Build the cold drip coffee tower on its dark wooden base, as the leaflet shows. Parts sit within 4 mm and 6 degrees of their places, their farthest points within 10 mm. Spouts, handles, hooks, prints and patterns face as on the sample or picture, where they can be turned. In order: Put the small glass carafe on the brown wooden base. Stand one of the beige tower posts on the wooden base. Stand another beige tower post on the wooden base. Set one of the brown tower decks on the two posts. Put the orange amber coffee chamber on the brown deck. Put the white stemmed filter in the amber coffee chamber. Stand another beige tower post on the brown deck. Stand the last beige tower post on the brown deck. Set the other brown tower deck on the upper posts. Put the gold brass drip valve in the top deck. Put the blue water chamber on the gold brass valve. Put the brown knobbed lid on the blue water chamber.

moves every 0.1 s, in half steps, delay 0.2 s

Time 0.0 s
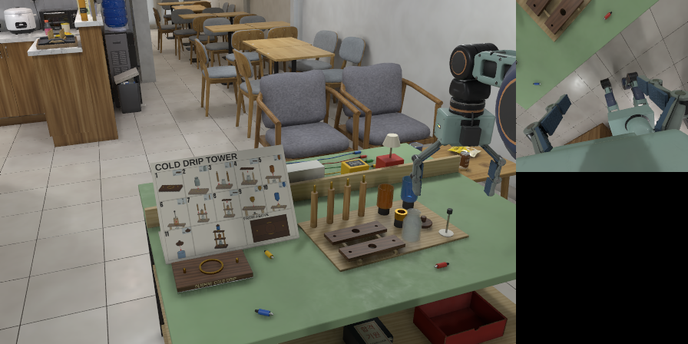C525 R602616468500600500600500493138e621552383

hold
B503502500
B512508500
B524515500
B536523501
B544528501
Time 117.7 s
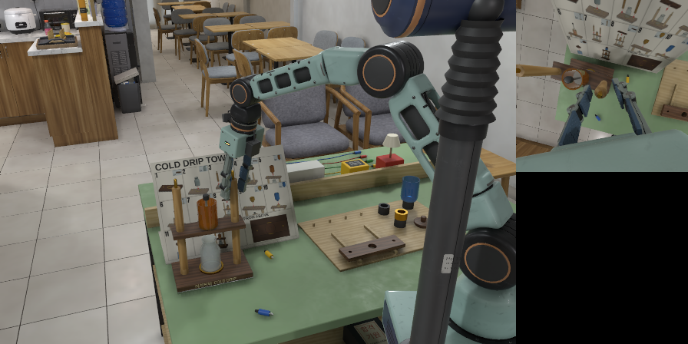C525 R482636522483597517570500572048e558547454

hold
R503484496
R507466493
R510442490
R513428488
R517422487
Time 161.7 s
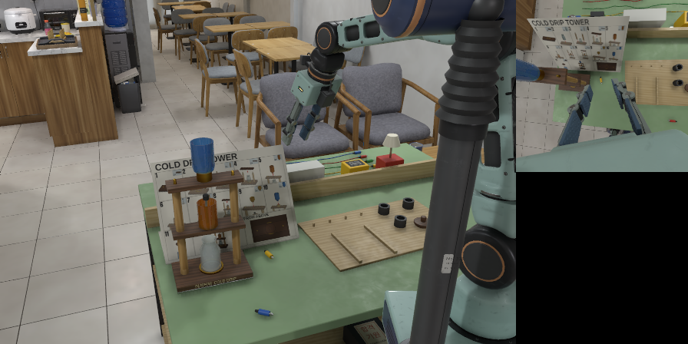C525 R529603528474590536581500558046e591527428

R592544531
R592544529498502498500
R592546529
R592546531
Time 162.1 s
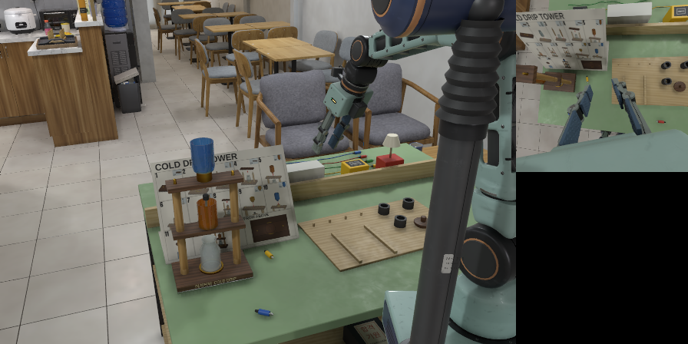C525 R548613534474590536582501557046e593527429

R589546533
R590548531500502498500
R588550530
R588550530500502500500
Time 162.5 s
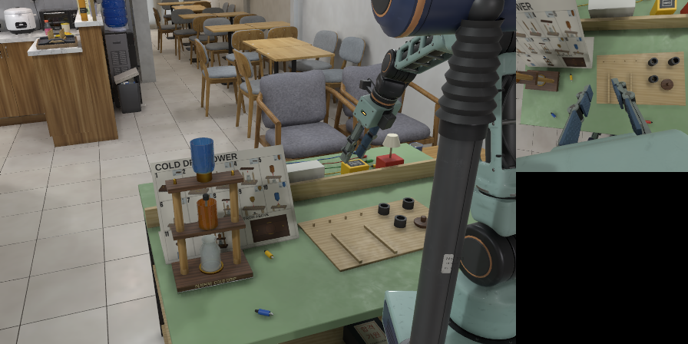C525 R568623541475590535582501557046e594528435

R587550532e503514547
R587552532
R583554531502502498500
R587554532
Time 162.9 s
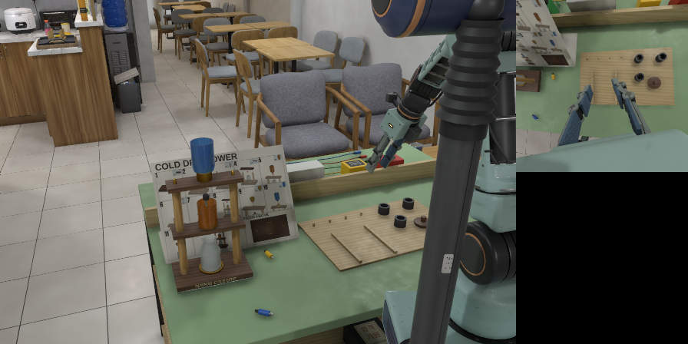C525 R587634548474590535583501556046e596532446

R583554531
R581556531
R579558531500502500500
R581560531
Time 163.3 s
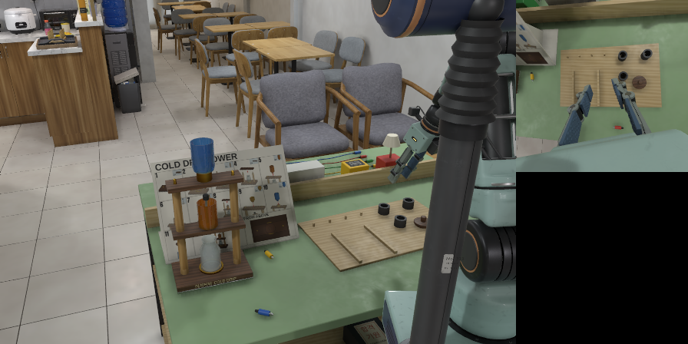C525 R605647555475590536583500556046e601537459

R577562532
R573564531502502498500e533546556
R569566531
R559568529500502498500
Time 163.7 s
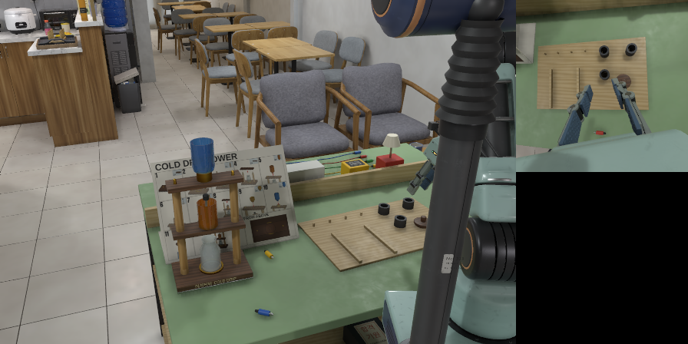C525 R623660562475590537584501555046e610547472

R550568527
R530556521
R514536511
R503516505
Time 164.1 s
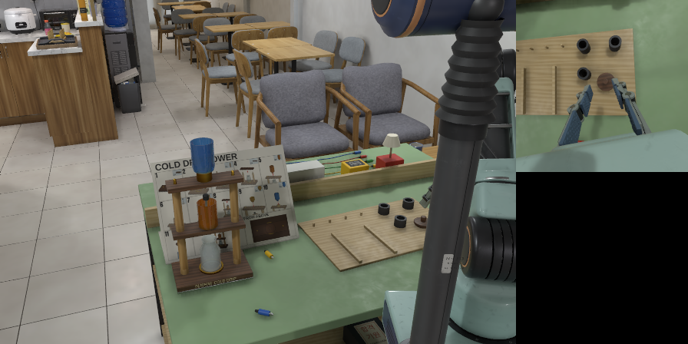C525 R633675568476590536584501554046e617558482

hold
R500500500
hold
hold
hold
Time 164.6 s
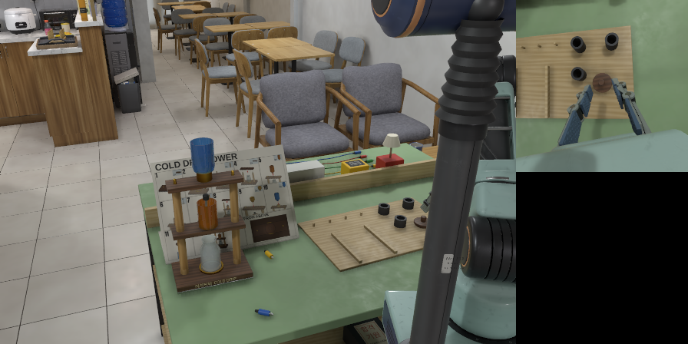C525 R634677569476590537584500554046e618560483

hold
R495516505
R490534510
R487544514
R489544516
R491538514
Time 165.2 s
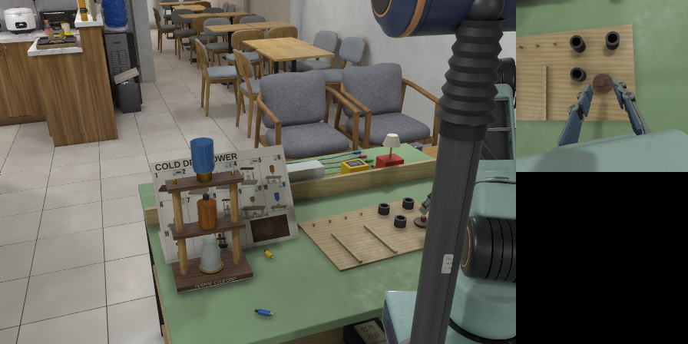C525 R632682570476590537584500554046e618563486

R494528511
R497512505
R498504502
hold
